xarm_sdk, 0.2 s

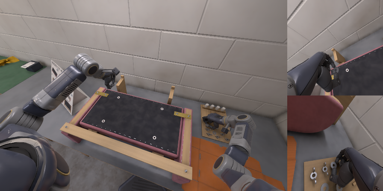R 538 -388 17, 0 0 -100, 76 65 0, 8, tips 17 30 106, 18 62 107, 6 44 67, -10 40 59, -21 40 54. L 548 271 302, -1 0 -100, -100 0 1, 8, tips 17 -30 107, 18 -62 108, 6 -44 65, -10 -43 58, -22 -41 53. Base. Camera 111 13 740, 66 10 -75, 16 -99 0
right.set_servo_cartesian([537.8, -387.7, 17.4, 179.9, -0.2, 130.3])
right.set_gripper_position(73)
right.move_thumb(17.3, 29.6, 105.9)
right.move_index(18.0, 62.1, 107.5)
right.move_middle(6.5, 43.6, 67.0)
right.move_ring(-9.7, 40.2, 59.5)
right.move_little(-21.4, 40.2, 53.9)
left.set_servo_cartesian([548.1, 271.4, 302.4, 179.7, -0.1, -90.0])
left.set_gripper_position(71)
left.move_thumb(17.1, -30.0, 107.2)
left.move_index(17.8, -61.7, 108.5)
left.move_middle(6.5, -44.5, 64.6)
left.move_ring(-9.9, -42.6, 57.5)
left.move_little(-21.6, -40.7, 52.6)
base.move(0.0, 0.0, 0.0)

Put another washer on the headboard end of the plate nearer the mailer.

right.set_servo_cartesian([538.6, -384.8, 30.4, 180.0, -0.3, 129.3])
right.set_gripper_position(0)
right.move_thumb(17.3, 32.6, 104.9)
right.move_index(18.5, 59.2, 106.2)
right.move_middle(6.5, 44.6, 65.0)
right.move_ring(-9.7, 41.2, 57.5)
right.move_little(-21.3, 40.4, 52.7)
left.set_servo_cartesian([579.8, 260.9, 302.6, 179.8, 0.0, -90.0])
left.set_gripper_position(0)
left.move_thumb(16.6, -32.3, 105.8)
left.move_index(18.8, -56.0, 105.9)
left.move_middle(6.5, -44.5, 64.5)
left.move_ring(-10.0, -42.4, 57.3)
left.move_little(-21.2, -40.7, 52.5)
